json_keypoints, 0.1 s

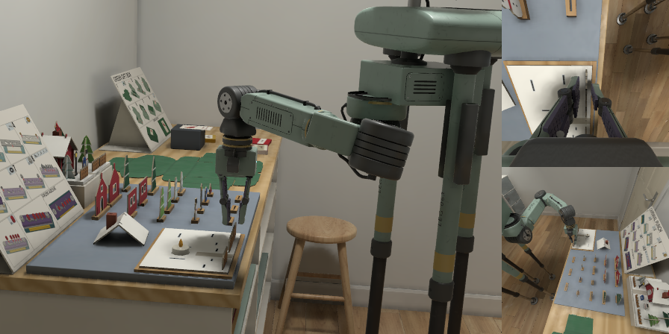R 547 5 80, 0 0 -100, -93 38 0, 20. Base. Camera 958 1400 516, -30 -93 -22, -95 29 5
{"arm": {"points": [547.1, 5.3, 199.6, 565.7, -2.4, 79.6, 528.6, 12.6, 79.6]}, "base": [0.0, 0.0, 0.000]}

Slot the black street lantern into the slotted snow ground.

{"arm": {"points": [550.3, -24.8, 233.6, 568.7, -32.4, 113.6, 531.7, -17.3, 113.6]}, "base": [-0.1, 0.0, 0.000]}
